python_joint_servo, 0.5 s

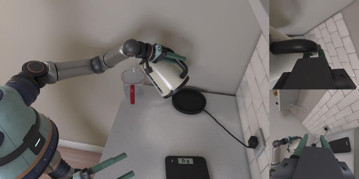R joints 35 46 -28 130 -149 34 -103, 513 -105 287, 80 60 8, 47 -53 -71, 44. L joints 67 44 -32 94 23 -80 101, 649 396 310, 87 31 -38, 47 -31 83, 23. Torso joints 368. Camera 598 -391 849, -14 72 -68, 98 18 -2
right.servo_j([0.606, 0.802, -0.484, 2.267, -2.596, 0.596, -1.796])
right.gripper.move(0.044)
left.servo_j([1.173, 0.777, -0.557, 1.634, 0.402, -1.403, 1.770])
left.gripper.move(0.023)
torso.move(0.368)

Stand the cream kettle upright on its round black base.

right.servo_j([0.602, 0.804, -0.481, 2.270, -2.596, 0.595, -1.795])
left.servo_j([1.236, 0.737, -0.570, 1.527, 0.470, -1.423, 1.669])
left.gripper.move(0.000)
